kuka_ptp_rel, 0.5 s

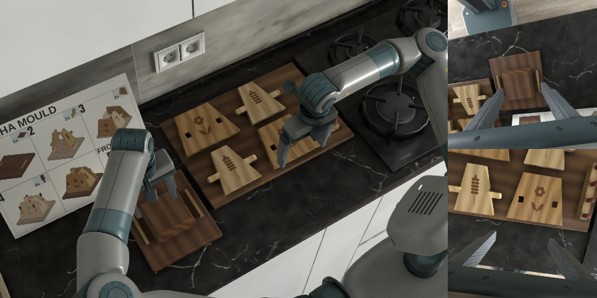R joints 101 24 -80 117 -77 98 -85, 484 -49 124, 4 0 -100, 0 -100 0, 117. L joints -29 128 37 109 126 -78 36, 513 359 187, 0 -9 -100, 2 100 -9, 83. Torso joints 640. Base. Camera -123 567 1430, 46 -29 -84, -51 -86 1

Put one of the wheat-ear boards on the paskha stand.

R: PTP_REL {A1 -1.53, A2 -0.29, A3 -2.95, A4 -15.79, A5 -9.70, A6 -2.48, A7 -16.64}
R: GRIP(101.0)
L: PTP_REL {A1 6.83, A2 -9.55, A3 2.22, A4 -3.61, A5 9.57, A6 -8.61, A7 -7.26}
L: GRIP(39.7)
